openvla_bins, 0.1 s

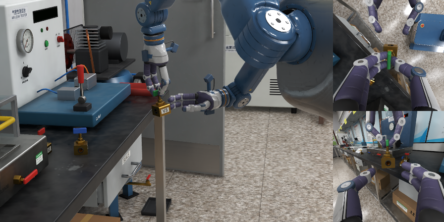R 40 -16 1708, -83 16 -53, -55 -22 80, 58, tips 0 -38 146, 12 37 147, -12 37 147. L -24 -60 1652, 8 92 38, 58 27 -77, 1, tips 0 11 145, 12 -8 146, -12 -7 146. Camera 561, -2 -96 -27

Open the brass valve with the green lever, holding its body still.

128 128 128 128 128 128 117 128 128 128 128 128 128 128 128 128 129 127 128 128 128 128 0 128 128 128 128 128 128 128 128 128
